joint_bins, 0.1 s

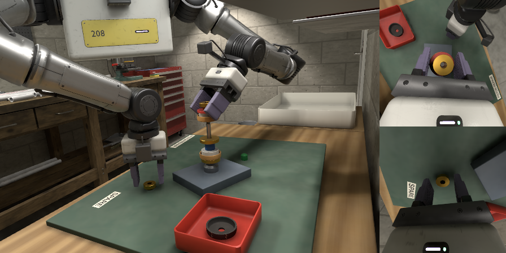R joints 77 13 -123 112 -118 63 -55, 330 -19 41, 0 0 -100, 28 96 0, 46. L joints 23 51 -44 132 -110 62 -23, 360 123 186, 11 -70 -71, -99 -15 0, 50. Torso joints 559. Base. Camera 920 -123 306, -91 33 -25, 36 93 -8

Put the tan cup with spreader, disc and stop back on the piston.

127 128 127 126 127 127 128 125 125 127 126 124 126 124 124 120 128 128 128 128
